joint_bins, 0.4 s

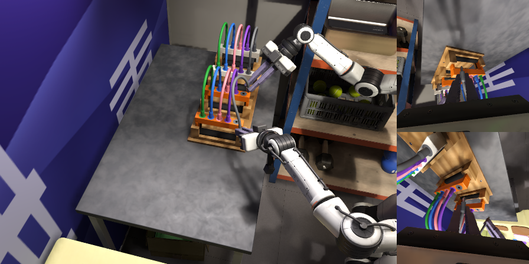R joints 62 14 -10 61 46 -85 -51, 727 -186 198, 52 49 -70, -80 57 -20, 13. L joints 84 25 -89 72 82 -35 -2, 702 4 158, 56 -55 -61, 75 66 10, 13. Torso joints 297. Base. Camera 556 806 1120, 23 -60 -77, -94 -35 0

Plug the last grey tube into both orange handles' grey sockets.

99 129 156 145 137 159 147 1 109 117 133 119 93 185 161 0 131 128 128 128
